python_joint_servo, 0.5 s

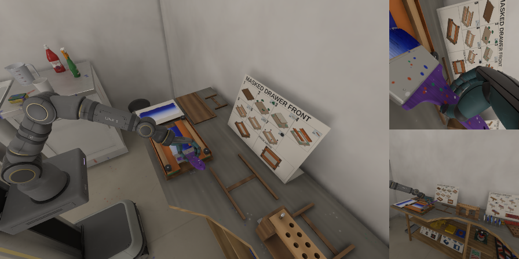R joints -7 37 -31 85 -4 12 -15, 629 -212 121, 9 -55 -83, 99 -1 11, 27, tips 13 20 104, 18 59 105, 4 61 105. Torso joints 512. Base. Camera 478 -608 703, 28 65 -71, 89 -45 -5
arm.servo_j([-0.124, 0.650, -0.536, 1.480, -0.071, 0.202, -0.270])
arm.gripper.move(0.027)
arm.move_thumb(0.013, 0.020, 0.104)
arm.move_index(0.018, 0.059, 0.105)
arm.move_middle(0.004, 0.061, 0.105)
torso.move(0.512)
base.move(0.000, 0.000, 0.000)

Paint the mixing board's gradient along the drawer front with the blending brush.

arm.servo_j([0.230, 0.689, -0.269, 1.326, -0.044, 0.230, -0.484])
arm.gripper.move(0.012)
arm.move_thumb(0.016, 0.048, 0.093)
arm.move_index(0.017, 0.041, 0.099)
arm.move_middle(0.004, 0.051, 0.102)
